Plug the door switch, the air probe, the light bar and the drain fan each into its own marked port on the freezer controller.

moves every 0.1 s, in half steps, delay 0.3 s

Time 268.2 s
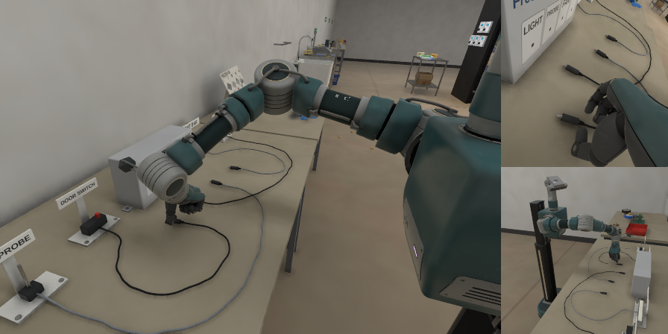C528 R461618396482598507534500594013t517527607i518566607m507543574r490540566l479539559e520536413

R498510504500486500500
R500510503500488500500
R500510503501492502500
R498510501
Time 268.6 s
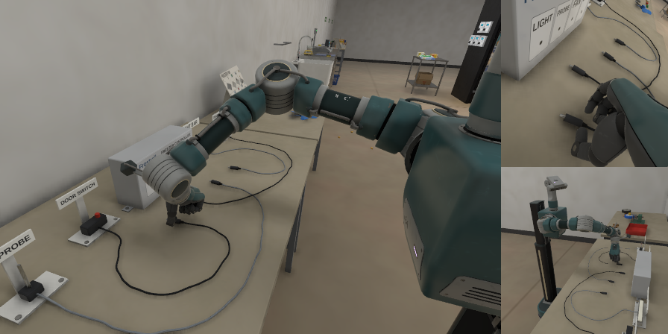C528 R460620397481598505525500597013t517527607i518566607m507543574r490540566l479539559e520537414

R500510500500496500500
R502510499
R502510499500498500500
R500510497
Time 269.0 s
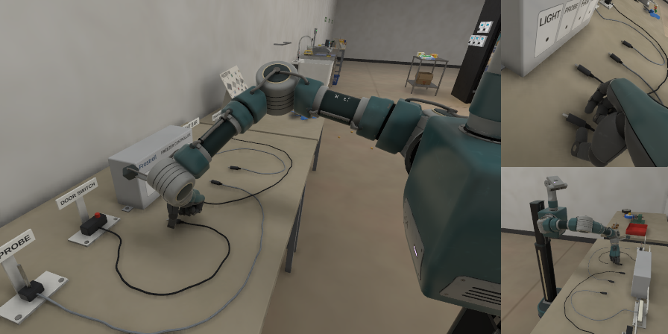C528 R460622398481598504520500598013t517527607i518566607m507543574r490540566l479539559e521537415

R500510497
R500510497e498524504
R502510499e501526509
R503512500
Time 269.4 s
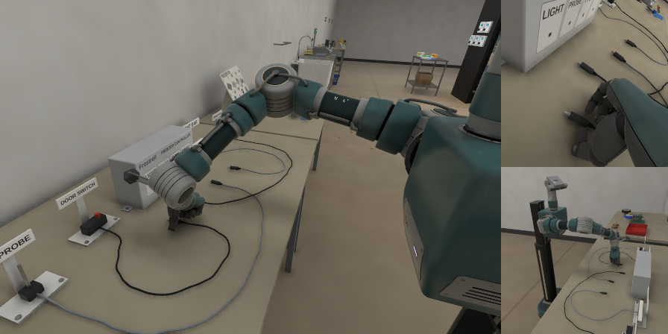C528 R460625398481598504519500598013t517527607i518566607m507543574r490540566l479539559e521539416

R502498499
R502498499
hold
hold
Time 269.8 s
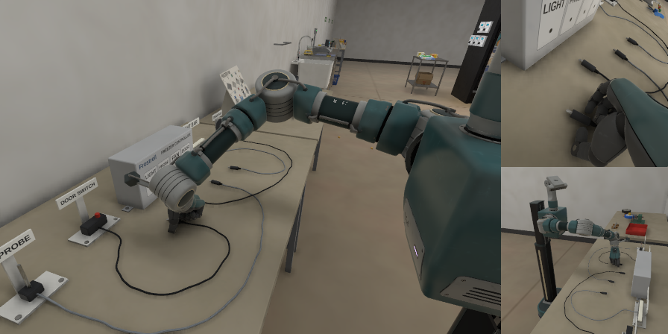C528 R460626398480598503519500598012t517528606i518566607m507543574r490540566l479539559e521542417

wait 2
Rt500502500i500499500
Rt500505500i500496501
hold
Ri500495500
Rt500502500i501495500
Ri501495500
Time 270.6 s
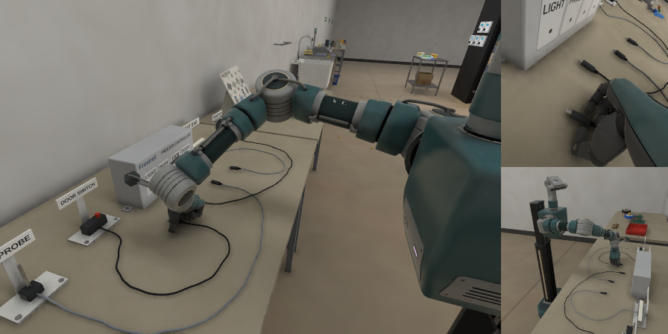C528 R460626398481598504519500598010t517529606i518565608m507543574r490540566l479539559e521542417

Rt500502500i500495500
Rt500503500i500499500
Rt501508496i501492495m500500499r500501499
Rt503518488i504482487m500500497r500500497l500500498
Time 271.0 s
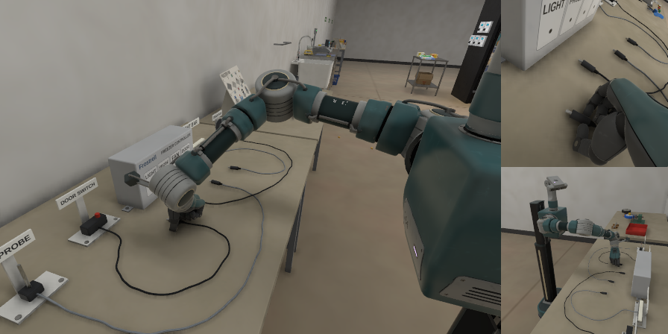C528 R460626398481598504519500598004t517533606i518559608m507543574r490540566l479539559e521542417

R502498499t504527480i506474478l501500497
R502482499m500500497r500500497
R501462502500502500500t504526482i506474480m500500497r500500497l501501497
R505450521501506502500m500500497r500500497
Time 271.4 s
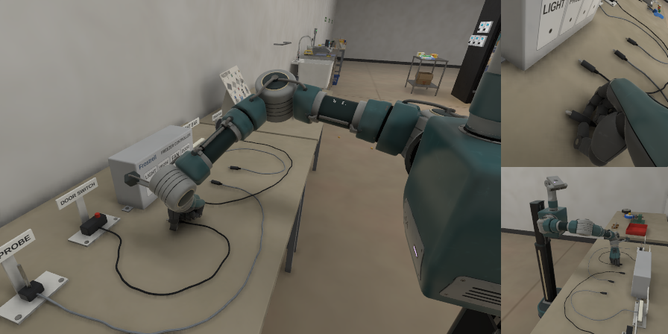C528 R460626398481598504519500598000t518535605i519557607m507543573r490540565l479539559e521542417

R509450545501506502500i506473479m500500497r500500497l500500498e522468528
R513464571500506500500t504525481m500500497r500500497l500500498e532474541
R515484590e537488550
R516496599500504500500m500500497r500501497l500501498e542496553
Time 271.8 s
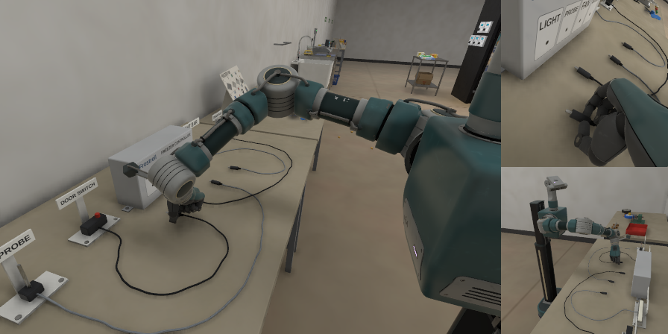C528 R460621399481598504520500598000t518537605i519557607m507543570r490540562l479540555e522539419

R517496601e543498550
R517494601502504499500e546506551
R517494601502504499500i507473478m500501498r499501499l500501499e547522553
R517496601500504500500
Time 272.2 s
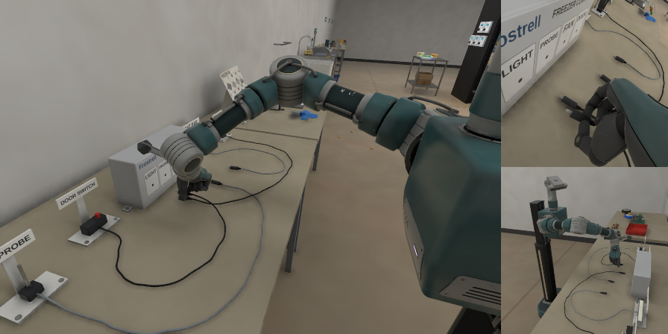C528 R463616418481598505524500597000t518537605i519557607m507543566r490540558l479540553e530535429

R518496602501504502500
R518496598i507473478m500501499r500502499
R516494592503504500500e532506524
R512496572e523502515
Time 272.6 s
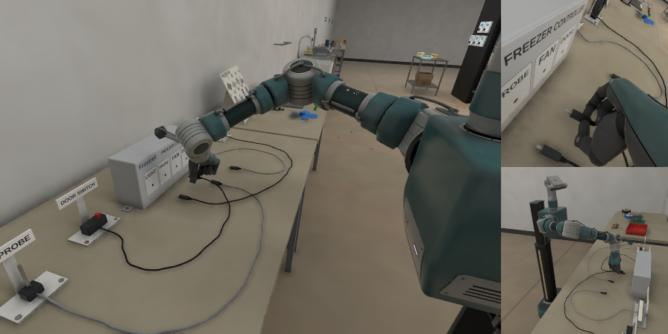C528 R466615440481598505526500596000t518537605i518557607m507544563r490541557l478541551e540537440

R509496550500502500500e514502510
R507496527
hold
hold
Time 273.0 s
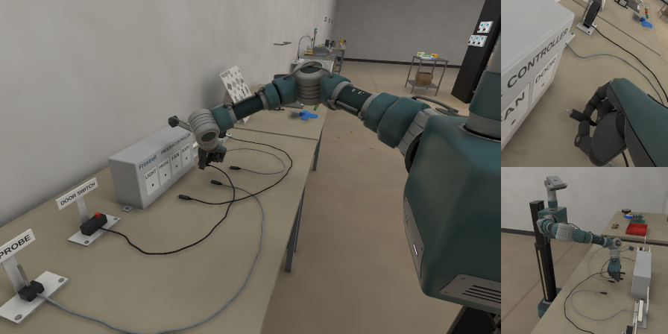C528 R469614459481598506528500596000t518537605i518557607m507545562r490543556l478542551e548538445

hold
R500498497
hold
R494500499
